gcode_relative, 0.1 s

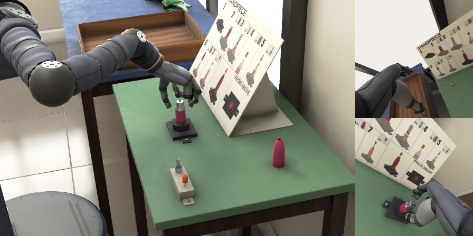R 451 -380 93, 3 -2 -100, 96 -29 3, 46, tips 15 16 124, 23 77 126, 7 77 126, -10 39 64, -22 39 59. L 508 -23 334, 0 0 -100, -100 0 0, 96, tips 15 12 123, 21 -106 124, 4 -106 125, -13 -107 122, -28 -104 102. Base. Camera -37 -1609 822, 31 80 -51, 92 -39 -6

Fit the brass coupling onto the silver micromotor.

T1 G91 G1 X0.0 Y0.1 Z1.2 A0.0 B0.0 C0.0 S46.4
